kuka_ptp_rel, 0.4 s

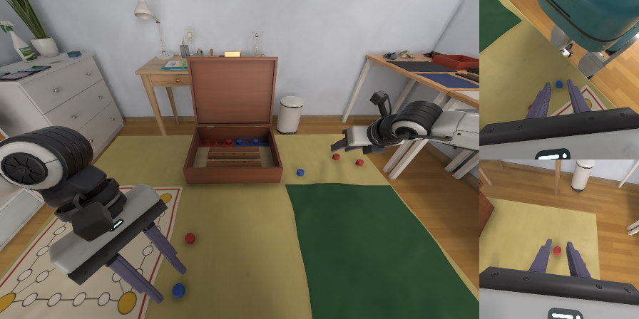R joints 103 60 -113 97 -114 47 48, 637 -346 51, 64 1 -77, 2 -100 -1, 36. L joints 76 60 -71 137 109 -83 -48, 249 127 61, -24 -35 -91, -82 57 0, 40. Torso joints 215. Base. Head 0 42. Camera 154 0 431, 74 0 -67, 0 -100 0

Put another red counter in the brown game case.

R: PTP_REL {A1 -3.11, A2 -0.57, A3 -0.28, A4 -0.74, A5 -3.12, A6 -2.36, A7 2.25}
L: PTP_REL {A1 -0.03, A2 -0.01, A3 -0.03, A4 0.00, A5 -0.05, A6 0.02, A7 0.00}
